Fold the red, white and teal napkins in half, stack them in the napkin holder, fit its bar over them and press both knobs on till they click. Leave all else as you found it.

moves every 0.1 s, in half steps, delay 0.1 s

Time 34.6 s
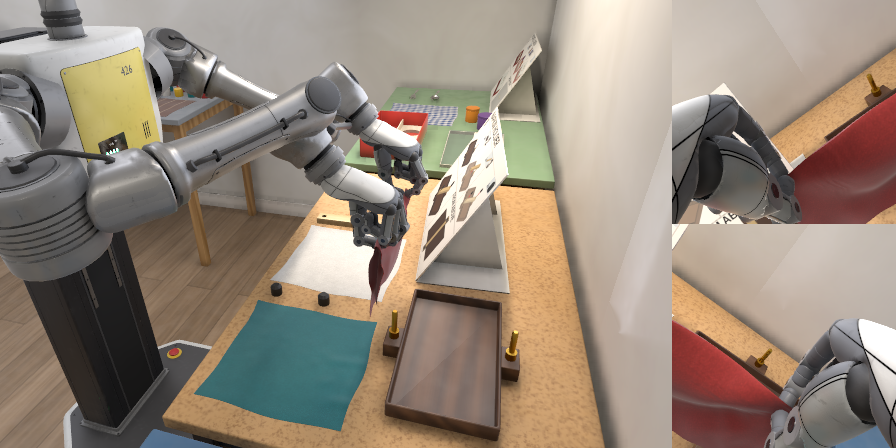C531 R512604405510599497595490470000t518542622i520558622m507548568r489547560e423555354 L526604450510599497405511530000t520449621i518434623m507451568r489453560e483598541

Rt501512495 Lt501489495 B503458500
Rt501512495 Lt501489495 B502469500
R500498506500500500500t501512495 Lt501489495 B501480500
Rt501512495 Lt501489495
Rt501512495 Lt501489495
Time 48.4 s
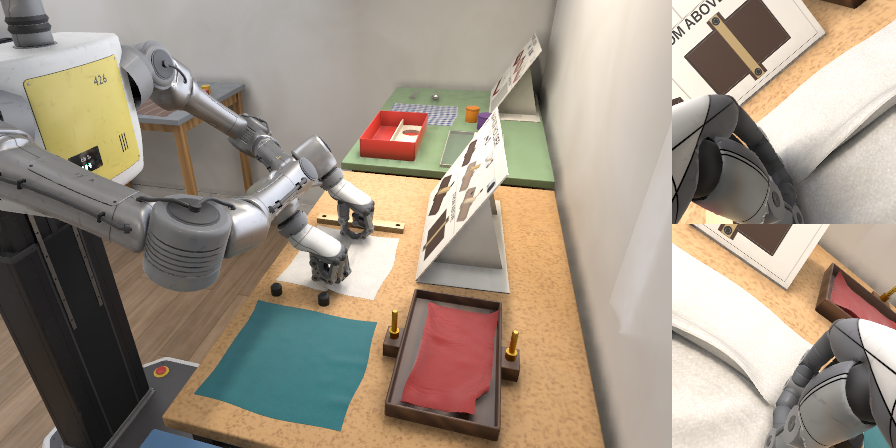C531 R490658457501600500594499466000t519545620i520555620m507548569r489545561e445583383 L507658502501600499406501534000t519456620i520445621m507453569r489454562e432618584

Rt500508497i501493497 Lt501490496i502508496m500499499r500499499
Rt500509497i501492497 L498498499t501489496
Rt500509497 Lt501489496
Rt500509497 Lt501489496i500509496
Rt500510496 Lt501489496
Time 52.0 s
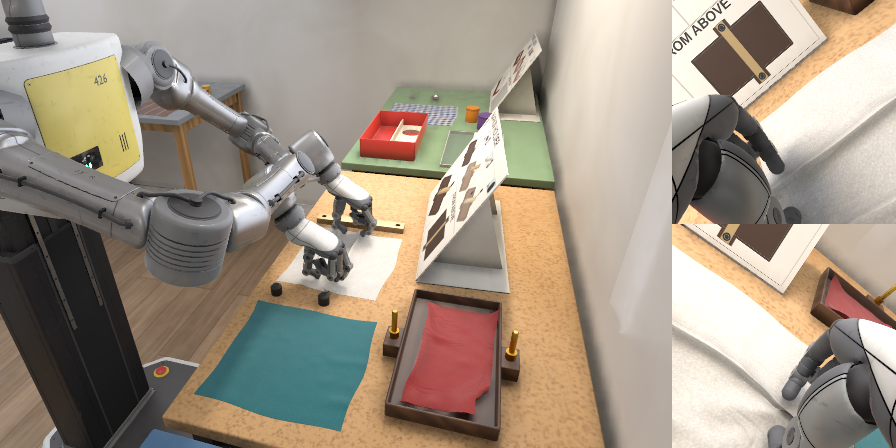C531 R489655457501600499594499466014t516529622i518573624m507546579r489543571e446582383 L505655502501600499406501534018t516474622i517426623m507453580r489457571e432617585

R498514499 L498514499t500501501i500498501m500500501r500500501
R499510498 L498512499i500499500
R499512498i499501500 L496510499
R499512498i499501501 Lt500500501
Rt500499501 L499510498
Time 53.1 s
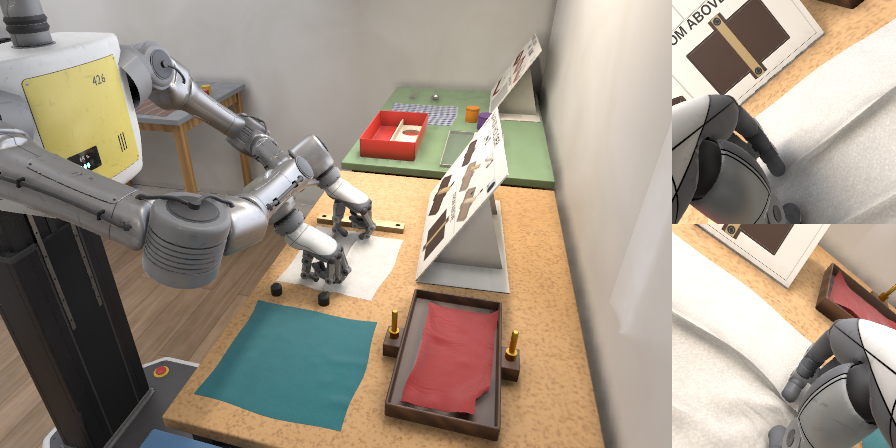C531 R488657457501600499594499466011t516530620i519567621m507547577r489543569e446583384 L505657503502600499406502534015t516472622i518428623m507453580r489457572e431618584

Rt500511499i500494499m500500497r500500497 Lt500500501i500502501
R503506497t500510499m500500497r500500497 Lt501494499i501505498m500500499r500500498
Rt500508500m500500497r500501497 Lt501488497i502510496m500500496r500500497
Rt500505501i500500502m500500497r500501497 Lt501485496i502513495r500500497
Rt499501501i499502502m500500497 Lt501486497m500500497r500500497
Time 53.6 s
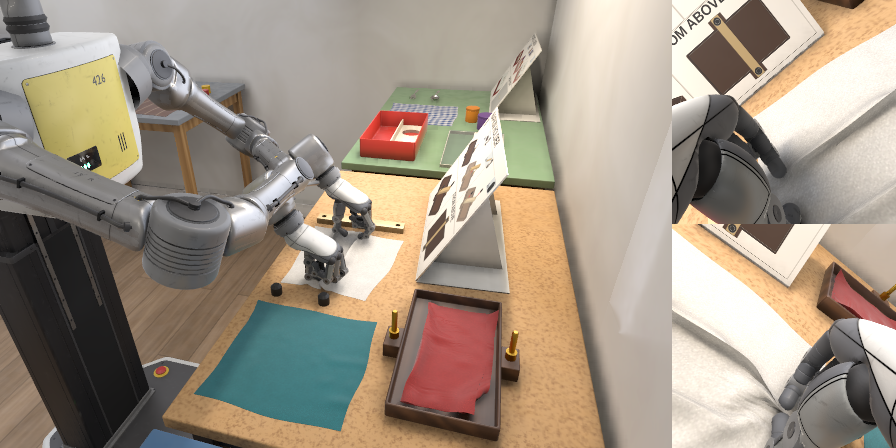C531 R488658458501600500594499466000t518539619i520559619m507547572r489543564e446584384 L505657503501600499406501534012t516471621i518432622m507453579r489457570e431618584

Rt499500502i499503503m500501498r500501498 Lt500490498i501507498m500500497r500500497
Ri499504502r500502499 Lt500494500i501503500m500500497r500500497
Rt499499502m500501502r500501501 Lt499498501i499500502m500500497r500500497
Ri499504503m500500504r500500503 Lt499500502i499497503m500500497r500499497
Ri499504502m500500505r500499504 Lm500500497r500499497
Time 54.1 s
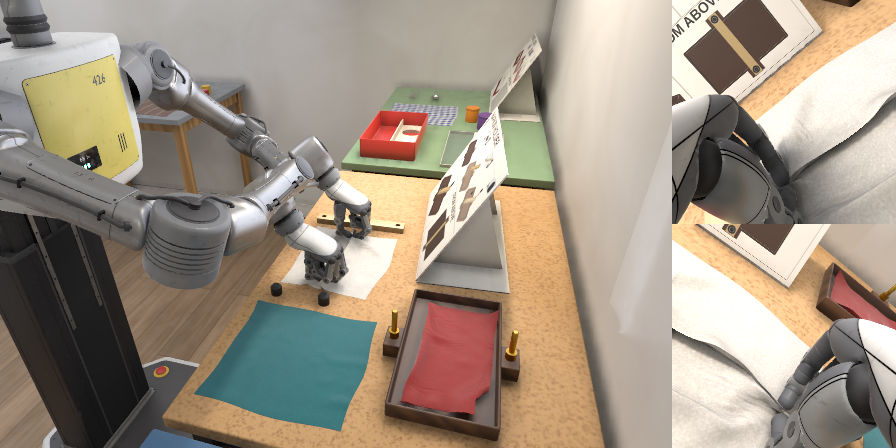C531 R488658458501600500594499466000t518538620i520560621m507548569r489546561e446583384 L505658502501600499406501534000t518459619i520442620m507453573r489457566e431618584

Rm500500504r500499504 Lt499501502i499497502
Rt499499502m500500504r500499503 Lt499502502i499497502m500499499r500499499
Ri499505503r500499503 Lm500500502r500499501
Rt499498502m499500503 Li499496503m500500503r500500503
Rr500500502 Lm500500504
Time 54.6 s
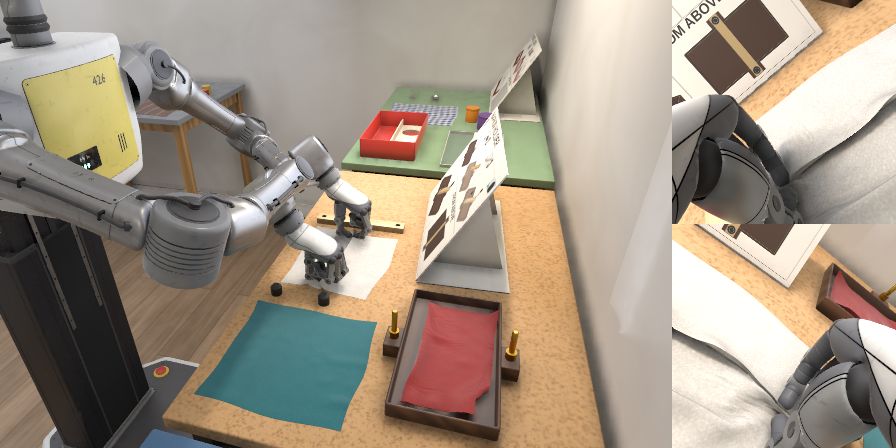C531 R488657458501600500594499466000t518538620i519560621m507547576r489544567e446583384 L505658502501600499406501534000t518460620i520441621m507452571r489455563e431618584

Lt499503502m500500504r500501503
Rt499499502i499503502m500500501r500500501 Lr500501503
Rt500503500i500499500 L498502499m500500503
R501506498t501508498i501495498m500500497r500500497 L498496499r500500502
Rt500511497i501492496 L500488500m500500502
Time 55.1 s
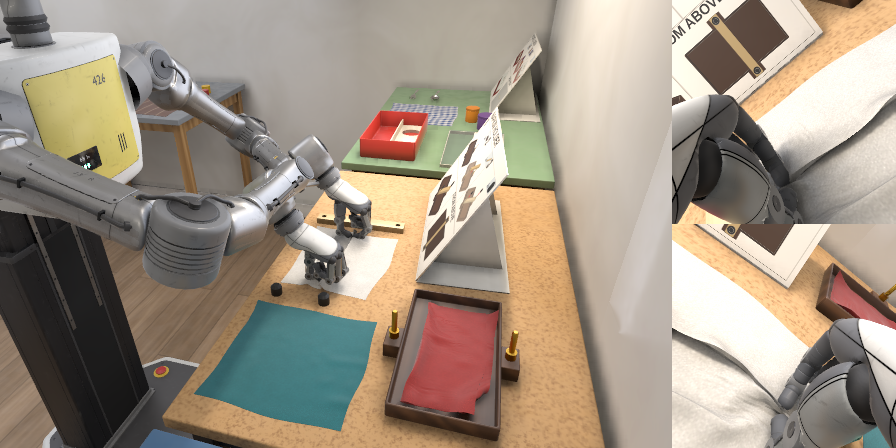C531 R488657458501600500594499466000t518538620i519560621m507547577r489544569e446583384 L505657502501600499406501534000t518460621i519441622m507453576r489456568e431618584

Rt500511498m500500497 L500484500t500501501r500500501
Rt500510498i501494498m500500497r500500497 L498488499t500501500i500497500m499500502r500501503
Rt500509498m500500497 L496494499t499504500i499495500m499500502
Rt500509498i501493498m500500497r500501497 Lm500500502r500500502
Rt500509498i501493497m500500497r500501497
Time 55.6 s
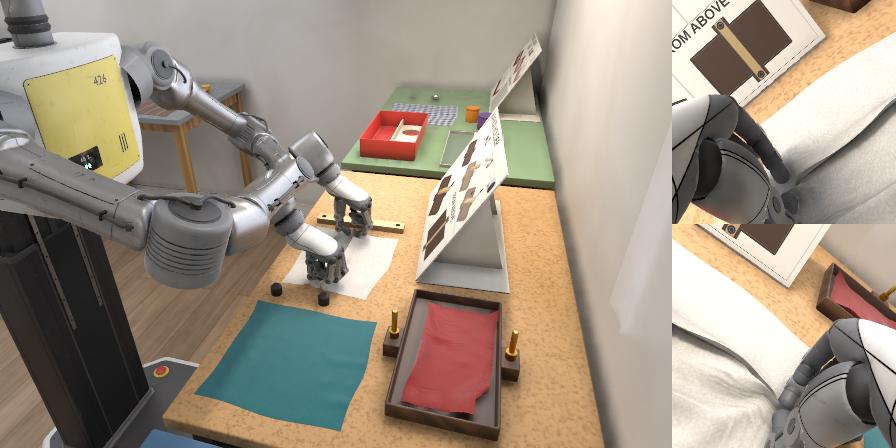C531 R488658458501600499594499466000t518542620i520558620m507547572r490544564e446583384 L505655502501600499406501534003t517463622i519435623m507453579r489457571e432617585

R499506498500500500500t500509498m500500497 Lm500500501
Rt500510497i501493497m500501498r500501498
R498498499t500510497m500501498
Rt500510497r499501499
R498500499t501510497i502491496m500501499r499501499
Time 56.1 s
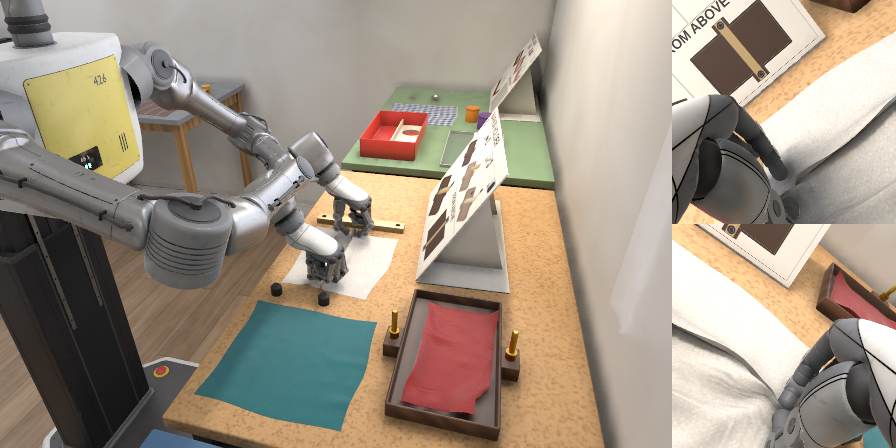C531 R488657458501600500594499466000t518542620i520558621m507548568r489546561e446583384 L505655502501600500406501534008t517466622i518432624m507453580r489456571e432617585

Rt501510497
Rt501510497
Rt501510496
Rt501510496i501490495 L498498499t500502500i500498500
R499496498t501510496 L498494499t499506500i499494500
R498490499t501511496 L498490499t499509500i499491500
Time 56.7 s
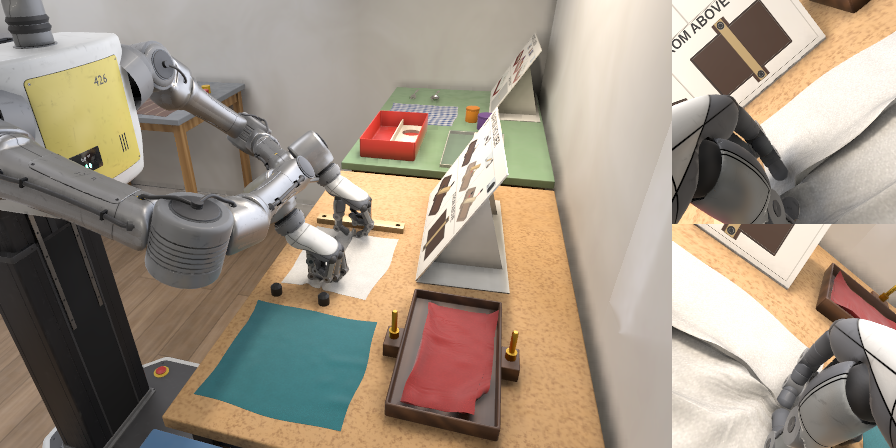C531 R488657458501600499594499466000t519543621i521558622m507549567r488547560e446583384 L505655502501600500406501534008t517467622i518432624m507453580r489456571e432617585

R498484499t500511496 L499490498
R496480499t501511496
R497478497t501511496 L496496499
R498478499t501511496
R498482499t501511496
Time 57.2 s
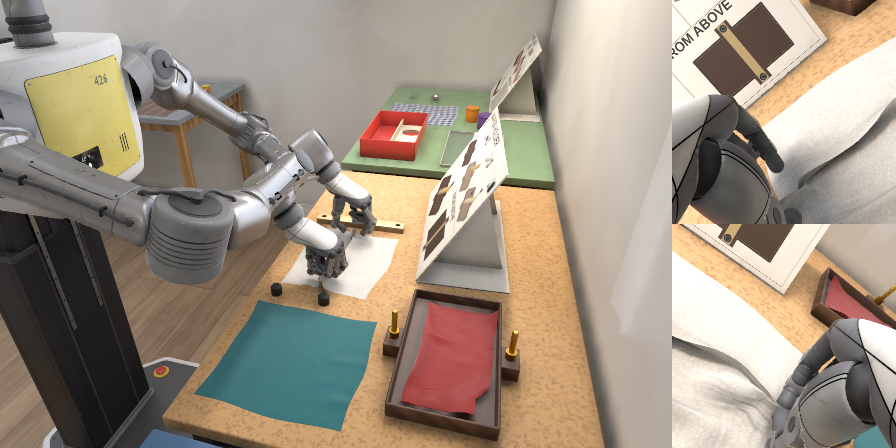C531 R488654457501600499594499466000t519543621i520558622m507549567r488547560e446581384 L505654502501600500406501534021t515475622i517423624m507453580r489456571e432617585

R498486499t501511496i502490495
Rt501511496
Rt501511496i501489495
Rt501511496
Rt501511495
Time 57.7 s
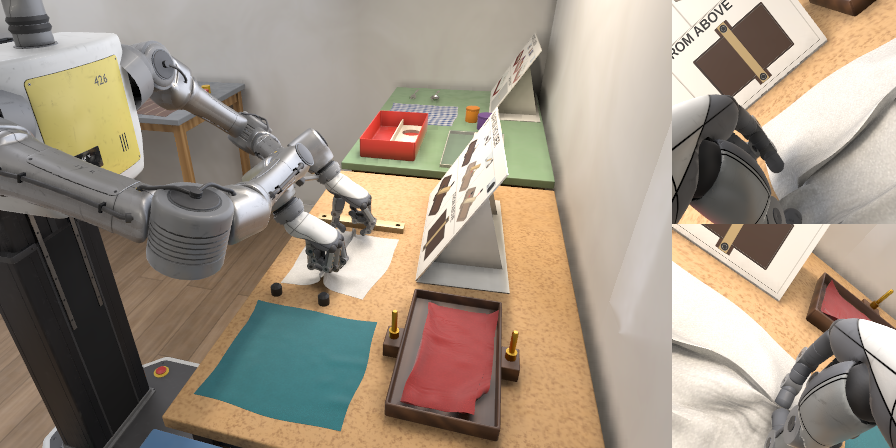C531 R488651458501600499594499466000t519543621i521558622m507549567r488547560e447579383 L505654502501600500406501534021t515475622i517423624m507453580r489456571e432617585

Rt501512495i502489494
Rt501512495
Rt501512495 L498500499
Rt501512495 L498506499
Rt501512495 L498510499
Rt501512495 L498512501
Rt501512495 L498510501
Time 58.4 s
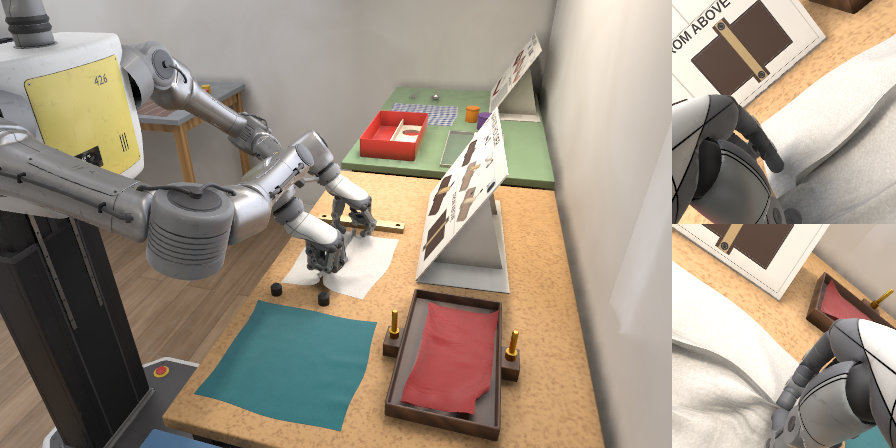C531 R488651458501600499594499466000t518543622i519558622m507549567r488547560e447579383 L505655503501600500406501534021t515475622i517423624m507453580r489456571e432617585

Rt501512495 L498508501
Rt501512495 L498506499
Rt501512495 L498504499
Rt501512495
Rt501512495 L498506499
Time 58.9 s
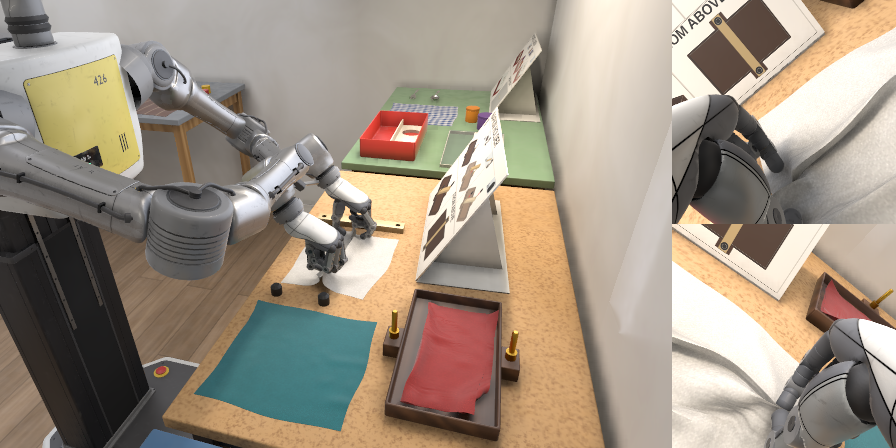C531 R488651458501600499594499466000t518543622i519558622m507549567r488547560e447579383 L505657503501600499406502534022t515476622i517423623m507453580r489456571e431618585

Rt501512495
Rt501512495
Rt501512495
Rt501512495 Lt500496501i500503501
Rt501512495 Lt501495501i501504501
Rt501512495
Rt501512495 Lt500498500i500502500
Rt501512495 Lt501493499i501507498m500500498r500500498
Rt501512495 Lt501488497i502513496m500500496r500500497
Rt501512495 Lt501485496i502515495r500500497
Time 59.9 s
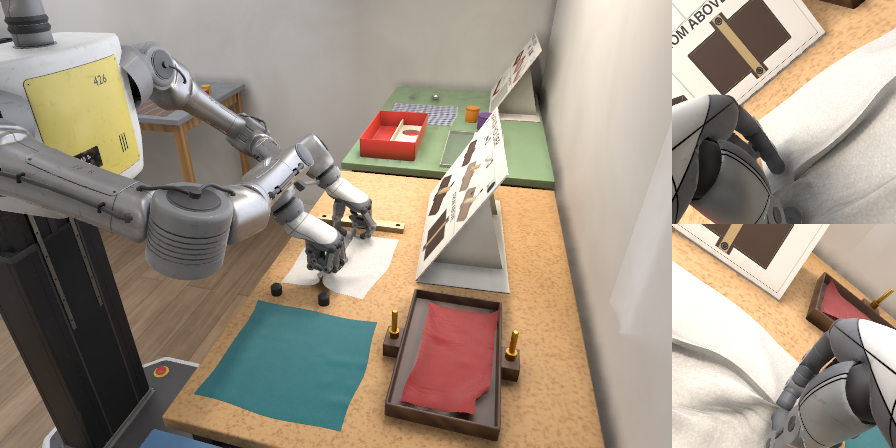C531 R488651458501600499594499466000t518543622i520558622m507549567r488547560e447579383 L505657503501600499406501534017t516474622i518427623m507453579r489456570e431618585

Rt501512495 Lt501486497i502511496m500500497r500500497
Rt501512495 Lt500490499i501506499m500500497r500500497
Rt501512495 Lt499506504i499493505m500500504r500500503
Rt501512495 Lt499505504i499495505
Rt501512495 Lt499502503i499499504
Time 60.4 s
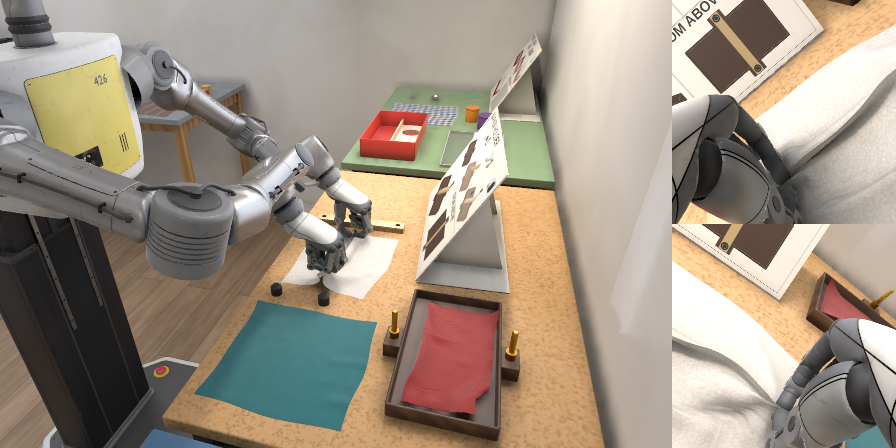C531 R488651458501600499594499466000t518543622i520558622m507549567r488547560e447579383 L505658503501600499406501534000t518460620i520438621m507454577r489457569e431618585

Rt501512495 Lt500498501
Rt501512495 Lt500497501i499502502
Rt501512495 Lt501496501i500504501
Rt501512495 Lt500496501
Rt501512495 Lt501495500i500499500
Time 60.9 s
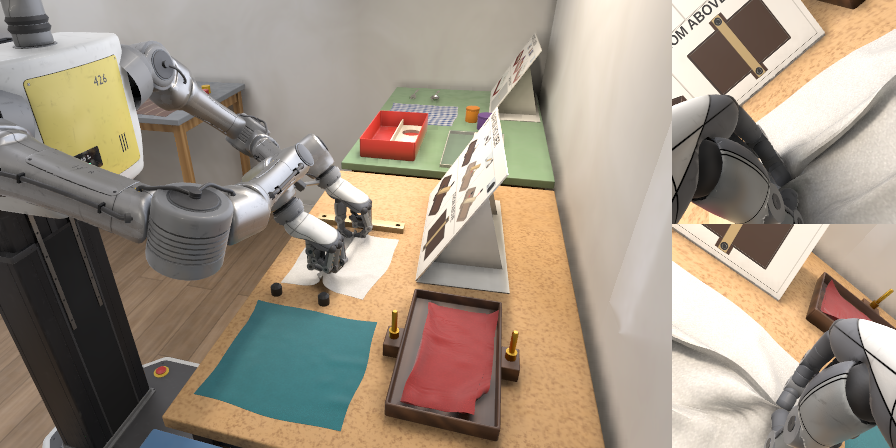C531 R488651457501600499594499466000t518543622i520558622m507549567r488547560e447579383 L505657503502600499406502534000t518459623i519440624m507453580r489456571e431618585

Rt501512495 Lt501494500
Rt501512495 Lt501494500
Rt501512495 Lt500496499i500504499
Rt501512495 Lt501492496i502509496m500500497r500500497
Rt501512495 Lt501488494i502514494
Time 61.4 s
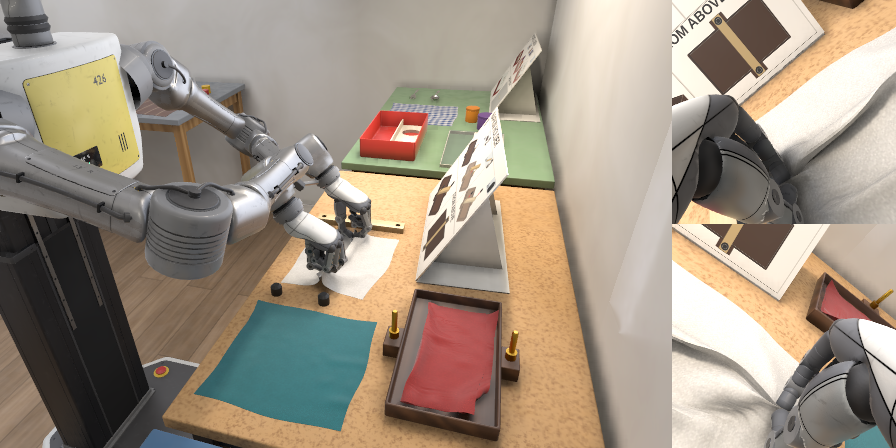C531 R488651458501600499594499466000t518543622i520558622m507549567r488547560e447579383 L505657503501600499406501534000t519455623i519439623m507453580r489456571e431618585

Rt501512495 L498504499t501487494i502513494m500500496r500500497
Rt501512495 Lt501487494m500500497r500500497
Rt501512495 Lt501487494m500500497r500500497
Rt501512495 Lt501487494m500500497r500500497
Rt501512495 Lt501487495m500500497r500499497
R498496499t501512495 L498500499t501487495m500500497r500499497
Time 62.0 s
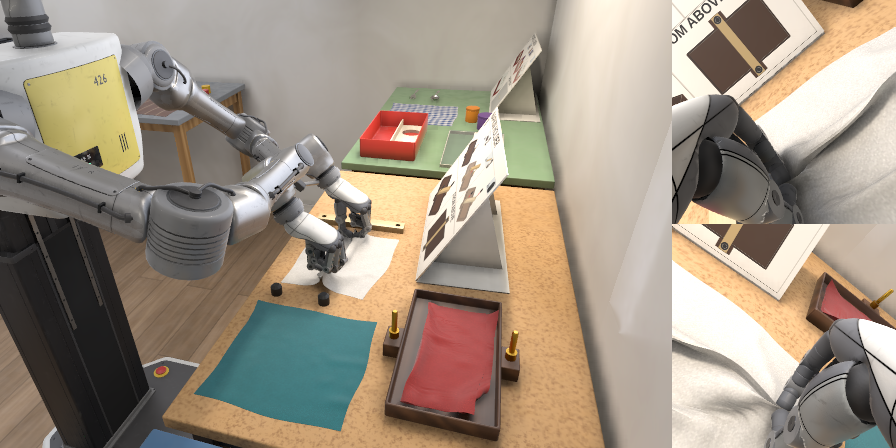C531 R488651458501600499594499466000t518543622i520558622m507549567r488547560e447579383 L505657503501600499406501534000t519456622i519441622m507453574r489456565e431618585

R498494499t501512495 L498496499t501487495m500500497r500499497
R499494498t501512495 L498490499t501487494m500500497r500499497
R499494498t501512495 L498486499t501487494m500499497
R498490499t501512495 L496480499t501487494r500499499
R496488499t501512495 L496476499t501487494m500499498r500499499
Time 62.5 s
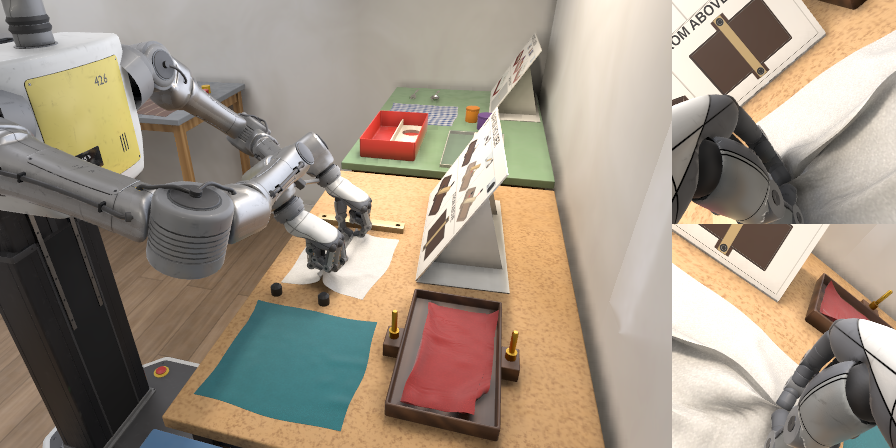C531 R489650458501600499594499466000t518543622i520558622m507549567r488547560e447578383 L505656503501600500406501534000t519456622i519441623m507453569r489455561e431617585

R496488499t501512495 L498472499t501487494m500499499
R499486498t501512495 L498470499t501487494
R499486498t501512495 L498470499t501487494
R498486499t501512495 L498472499t501487494
Rt501512495 L499478498t501487494
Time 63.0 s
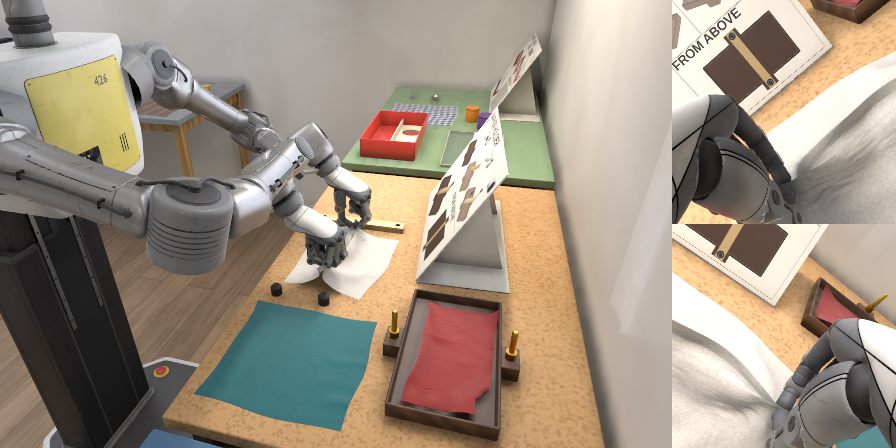C531 R489647457501600499594499466000t518543622i520558622m507549567r488547560e447576383 L505649503501600500406501534000t519456622i519441623m507451568r489454560e433615586

Rt501512495 Lt501487494
R498498499t501512495 Lt501487494
Rt501512495 Lt501487494
Rt501512495 Lt501487494
R496494499t501512495 L496494499t501487494
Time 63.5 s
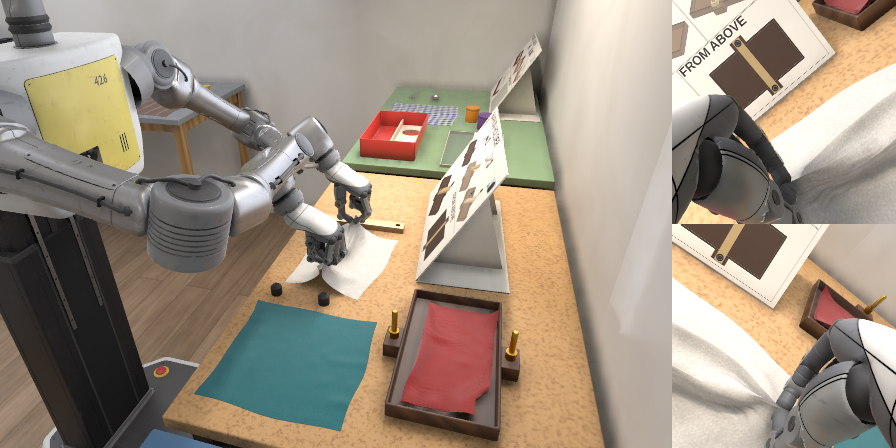C531 R489646458501600499594499466000t518543622i520558622m507549567r488547560e448576383 L505647503501600500406501534000t519456622i519441623m507451568r489454560e435614586

R496476499t501512495 L496476499t501487494
R499452498t501512495e502482492 L498452499t501487494
R499426498502500501500t501512495 L499426498t501487494
R498410493t501512495 L500408492501500502500t501487494
R503408476t501512495 L503408476t501487494
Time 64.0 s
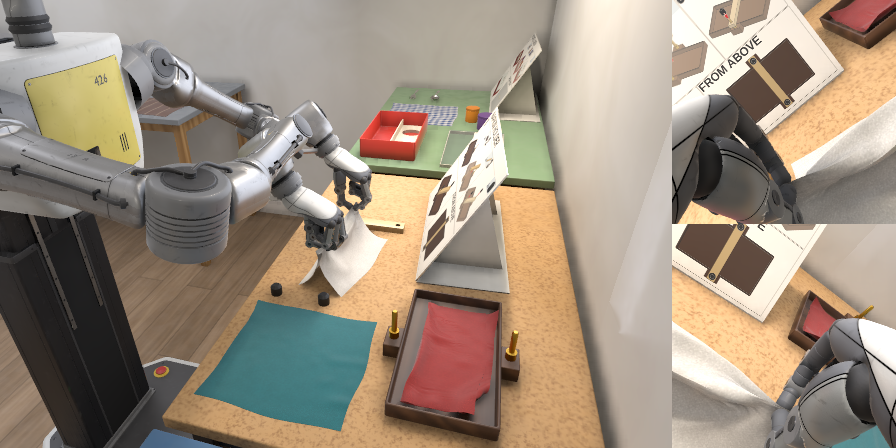C531 R489634458501600500594499466000t518543622i520558622m507549567r488547560e448571381 L505635503501600499406501534000t519456622i519441623m507451568r489454560e438610587

R509416455t501512495 L507414454t501487494
R516436432498498499500t501512495 L512434433501500498500t501487494
R518454418499498498500t501512495e472472431 L516452419499498496500t501487494
R518466409499498496500t501512495e464482425 L516464411499498496500t501487494
R519474406499498496500t501512495e459482425 L517472407499498496500t501487494
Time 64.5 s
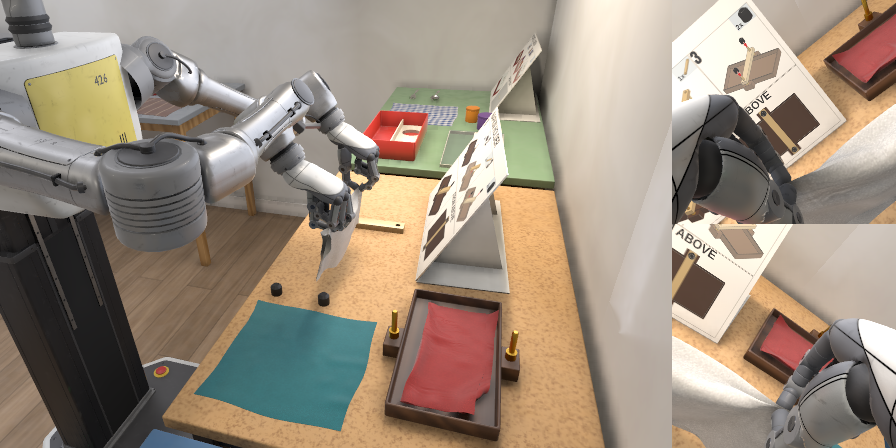C531 R493616442502600500594498467000t518543622i520558622m507549567r488547560e445558368 L509617487502600499406502533000t519456622i519441623m507451568r489454560e456604575

R519478408499498496500t501512495e458484429 L517476407499498496500t501487494e555496414
R519478408t501512495e453488432 L517478407497498495500t501487494
R519478408499500496500t501512495 L516476409t501487494
R519480406497500495500t501512495 L516478409497500495500t501487494
R519478406497498495500t501512495 L517478407t501487494
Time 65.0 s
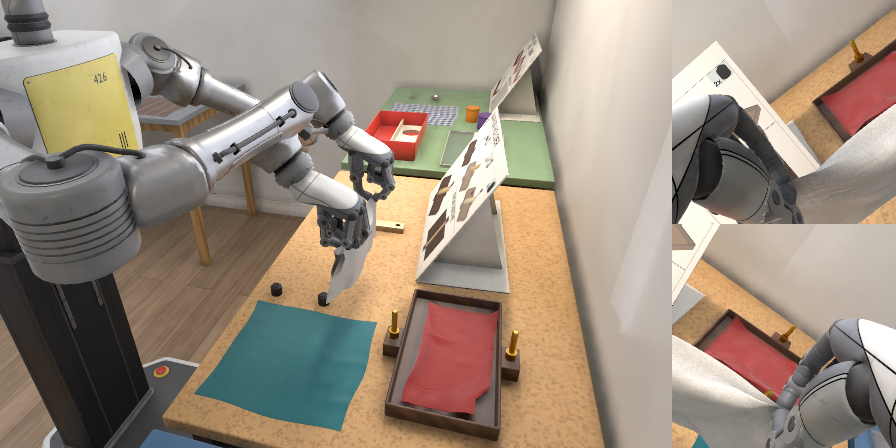C531 R499611416506600499595494468000t518543622i520558622m507549567r488547560e433553349 L514611462505600499405505532000t519456622i519441623m507451568r489454560e470603551

R519478406499498496500t501512495 L517478407497498495500t501487494
R521478406499498496500t501512495 L516476409497498495500t501487494
R520478410499498496500t501512495 L515478413497498495500t501487494
R515480427t501512495 L515482429t501487494
R508486450499500498500t501512495 L510486451499500496500t501487494
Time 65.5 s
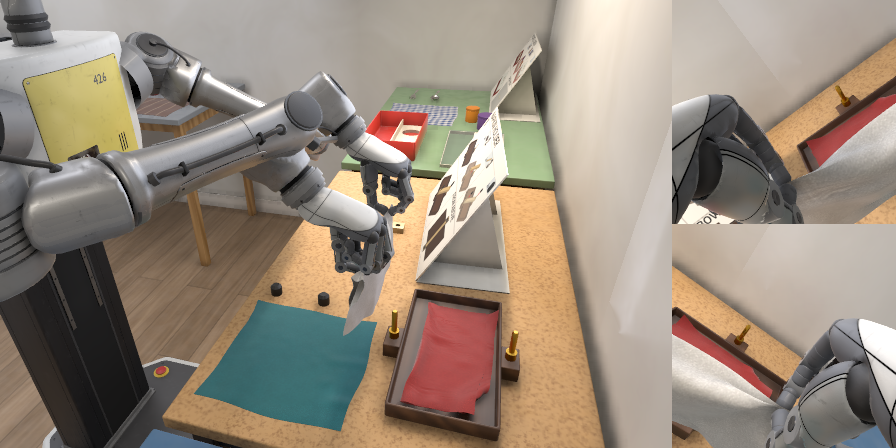C531 R505605391509600498595491470000t518543622i520558622m507549567r488547560e419549335 L519606438508600498405508530000t519456622i519441623m507451568r489454560e477598527

R505492474t501512495 L505492476t501487494
Rt501512495 Lt501487494
Rt501512495 L499498504t501487494
Rt501512495 L499498504498500499500t501487494
Rt501512495 Lt501487494
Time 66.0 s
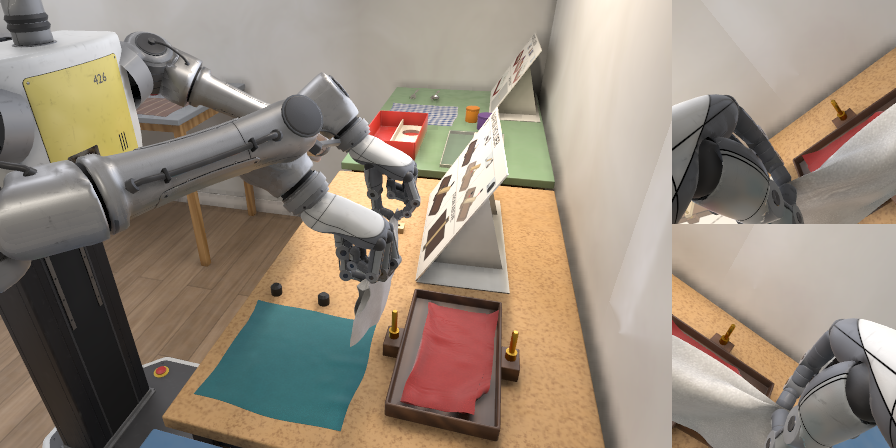C531 R506604386510599497595490470000t518543622i520558622m507549567r488547560e416548333 L521604432510599498405510530000t519456622i519441623m507451568r489454560e478596520

Rt501512495 Lt501487494
Rt501512495 Lt501487494
R499498504t501512495 L499498504t501487494
Rt501512495 Lt501487494
Rt501512495 Lt501487494
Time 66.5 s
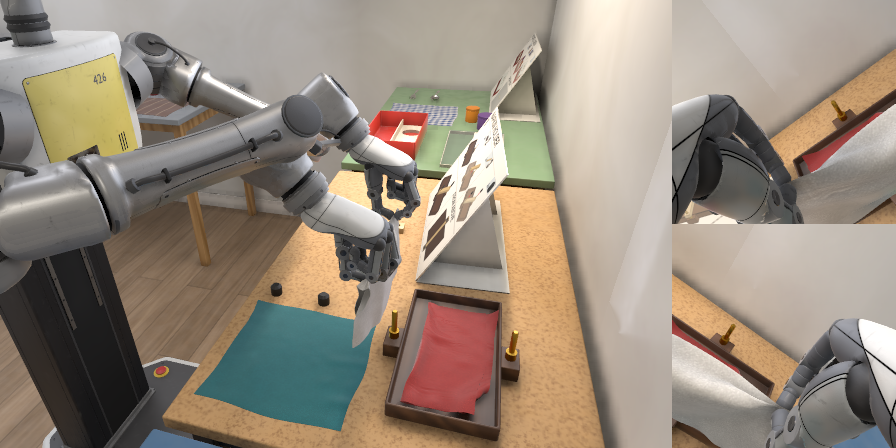C531 R506604386510599497595490470000t518543622i520558622m507549567r488547560e416548333 L521604433510599497405510530000t519456622i519441623m507451568r489454560e478596520

Rt501512495 Lt501487494
Rt501512495 Lt501487494
Rt501512495 Lt501487494
Rt501512495 Lt501487494
Rt501512495 Lt501487494
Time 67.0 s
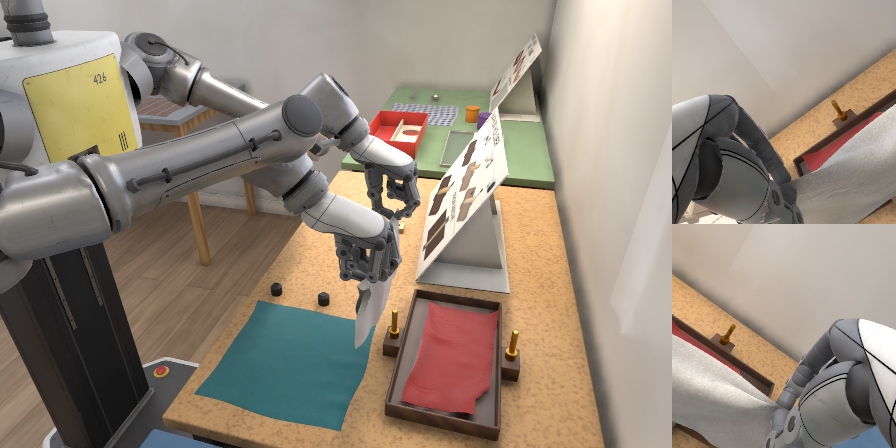C531 R506604386510599497595490470000t518543622i520558622m507549567r488547560e416548333 L521604433510599497405510530000t519456622i519441623m507451568r489454560e478596520

Rt501512495 Lt501487494
Rt501512495 Lt501487494
R499498502t501512495 L499498502t501487494
R518498497499500498500t501512495 L520498497t501487494
R543500490499500496500t501512495 L543500490499498496500t501487494e511484491
R571506479497500495500t501512495 L571506479498498493500t501487494
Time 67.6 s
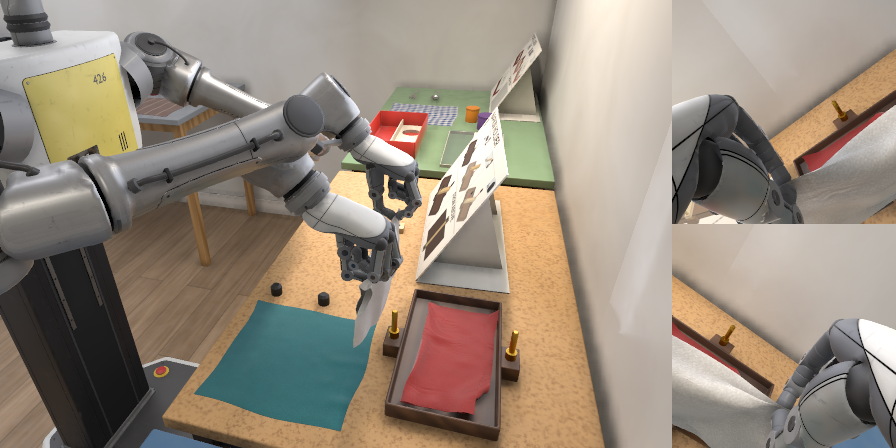C531 R508604386510599497595489470000t518543622i520558622m507549567r488547560e416548333 L523604432510599497405510530000t519456622i519441623m507451568r489454560e478596520

R591512475498500493500t501512495 L591510473496500493500t501487494
R598518473498500493500t501512495 L598518473496500493500t501487494
R594526471498500493500t501512495 L594526471496500493500t501487494
R594528469497500491500t501512495 L592530471496500493500t501487494
R592530471497500491500t501512495 L592532471497500491500t501487494e503478449
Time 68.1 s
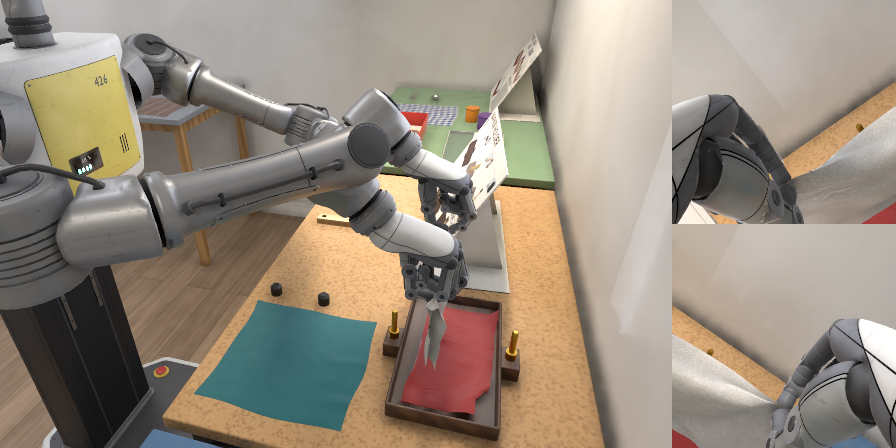C531 R531609379514599496594485470000t518543622i520558622m507549567r488547560e426553341 L546609425514599496406515529000t519456622i519441623m507451568r489454560e481591513

R583538474498500491500t501512495 L585538475497500491500t501487494
R571546479498500491500t501512495 L571544479t501487494
R541552487t501512495 L541552489497500495500t501487494
R511556497t501512495 L511554497t501487494
R488554507500500500500t501512495 L486556504498500499500t501487494
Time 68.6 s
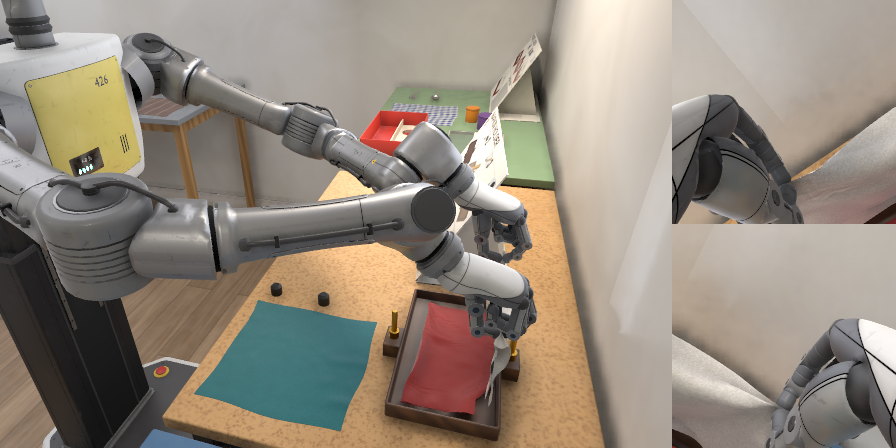C531 R552621372519598494594480471000t518543622i520558622m507549567r488547560e436562354 L567621419518598494406519529000t519456622i519441623m507451568r489454560e480588500

R471552512501500504500t501512495 L470554510501500502500t501487494
R458552515502500507500t501512495 L458550515502500507500t501487494
R452548515503500509500t501512495 L453548517503500509500t501487494
R449546516503500509500t501512495 L451546519503500511500t501487494e490526520
R449544518503500509500t501512495 L449544518503500511500t501487494e490524520
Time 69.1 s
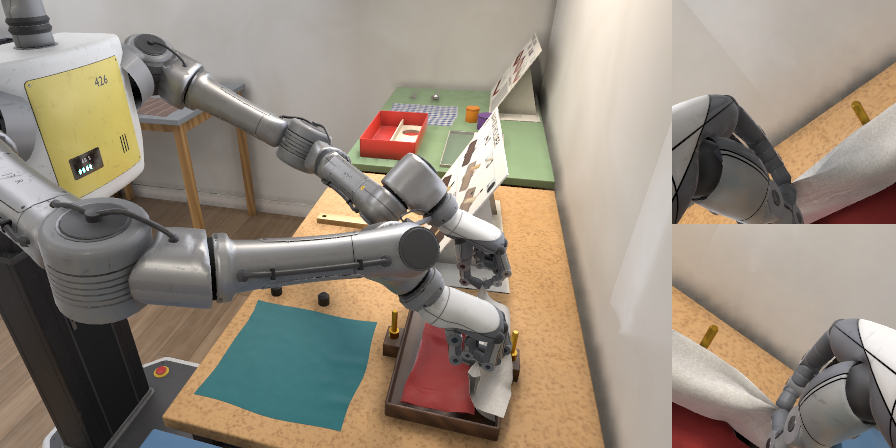C531 R544636375514599496594485470000t518543622i520558622m507549567r488547560e433568352 L559635421515599496406515530000t519456622i519441623m507451568r489454560e476597504

R449544518503500511500t501512495 L449544516503500511500t501487494e489524517
R449542518503500511500t501512495 L449544516503500511500t501487494
R454538516503500509500t501512495 L454538516503500509500t501487494
R463530512502500509500t501512495 L463532514502500507500t501487494
R472522510502500507500t501512495e494520500 L472524510502500507500t501487494
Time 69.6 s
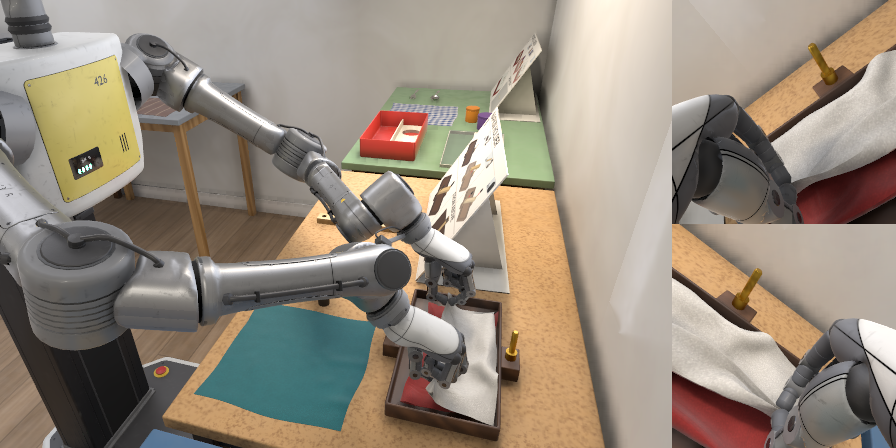C531 R531648379506600498595494470000t518543622i520558622m507549567r488547560e429573348 L546648425505600498405506530000t519456622i519441623m507451568r489454560e473605511

R479516508503500505500t501512495 L481514507t501487494
R488508505t500508497i501493497m500500502r501499502 L489506503501500502500t501492496i502508496m500501502r500501502
Rt499498499i499503499m500499503r501497506 Lt499503499i500498499m500501506r500502506
Rt498490500i498510501m500499510r500498507 L498498501t498511500i499491501m500501511r500502508
Rt498489500i498512501m500499506r500499506 Lt498513500i498489501r500500508
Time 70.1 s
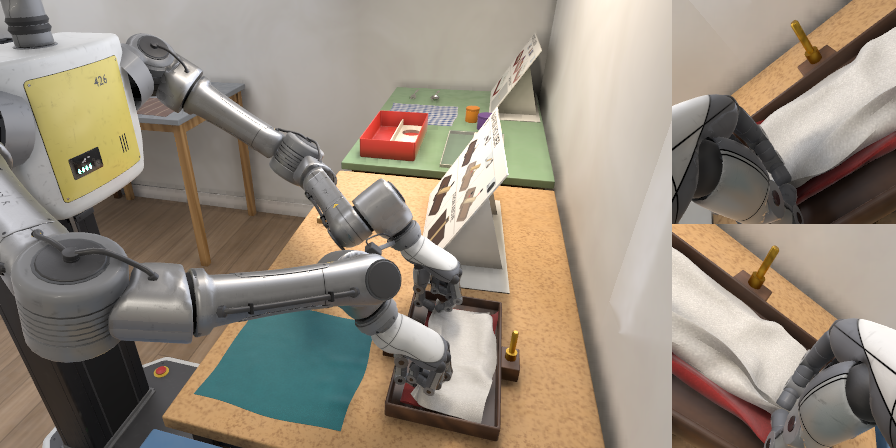C531 R526652380502600500595498470000t518542622i519558622m507548569r489545562e427575347 L541652427502600500405502530000t519456622i520440622m507452570r489455562e471608512

Rt498490501r500500506 Lt498510501m500502505r500501506
Rm500500502 Li499497500m500500502
Lm500500502
Rt500500501m500500502
Rt500501500i500499500m500500502
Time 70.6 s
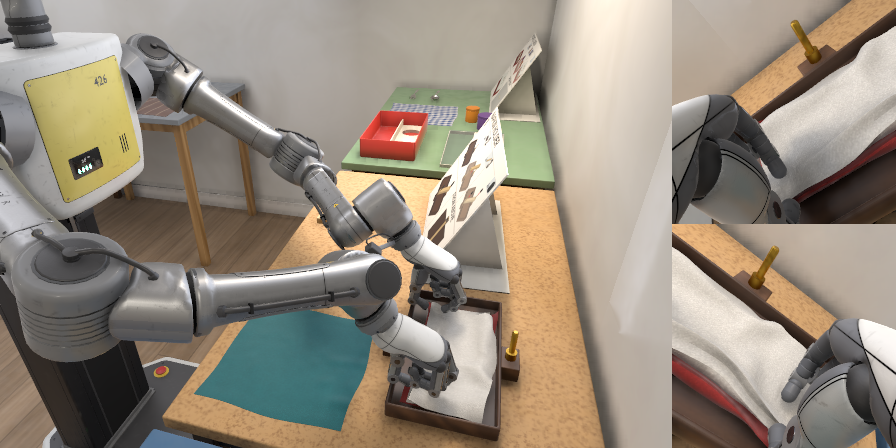C531 R526652380502600500595498470012t516531622i518570624m507547577r489544571e428575347 L541652427502600500405502530011t517468622i518430623m507453580r489457571e471608512

Rm500500502
Rm500500502
Rm500500502
R498496501t500499500i500502500 L498496501t500502500i500499500
R496484501t500498500 L495486503i500498500
R493470502 L493470504500502500500
R486454506498500501500 L486454506
R479440508 L477440508
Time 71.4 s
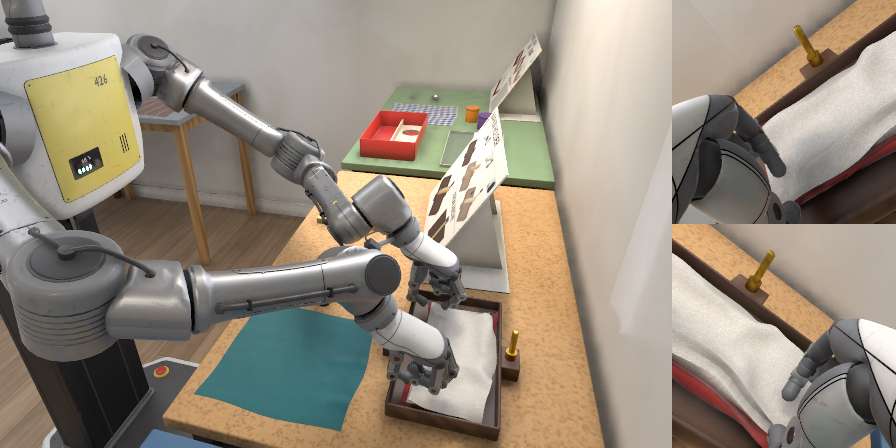C531 R526649380502600500595498470013t516530622i518572624m507547580r489544571e427574346 L541649427502600500405502530013t516470622i518428623m507453580r489457571e472607513

R467426511 L467428511
R456418514t500498500i500501500 L456420514t500502500i500499500e513480519
R439424515t499495500i499505500 L440426513t499505500i499495500
R425438513t499493500i499507500 L428438512t499507500i499493500
R414464508t499494500 L415462506501500502500t499506500
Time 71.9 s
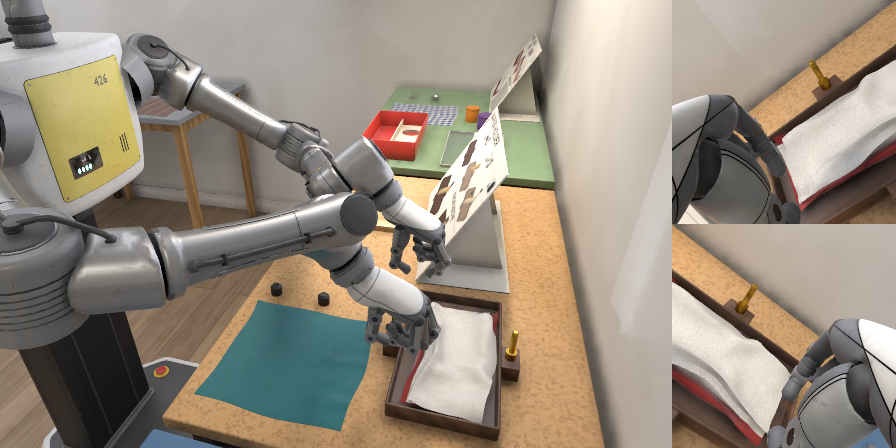C531 R516630383502600499595497470016t516528622i518573624m507547580r489544571e422562339 L531631429503600499405503530016t516472622i518427624m507453580r489457571e474604519

R406488501 L408486502
R402502498501502504500 L402500498501502502500e484524499
R402506500 L401506498e483526495
R400506500 L401506498501500504500e480528490
R400508500 L401508498
